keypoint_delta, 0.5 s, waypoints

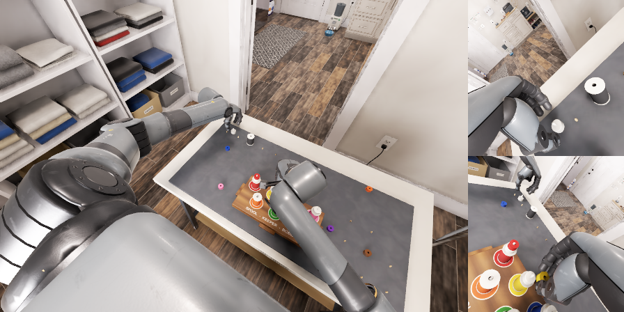R 154 577 326, 0 100 -1, 12 1 99, 13, tips 17 33 123, 25 62 124, 6 62 124, -14 43 56. L -5 647 675, 0 100 1, -66 1 -75, 40, tips 17 -19 124, 26 -75 125, 6 -75 125, -13 -40 67. Camera 724, 0 80 61, 100 0 0

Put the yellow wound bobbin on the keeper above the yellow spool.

R490510512502500515497500490t500506499i500496499m500497499r500500500 L496515512496500499502500506t500500500i500500500r500500500
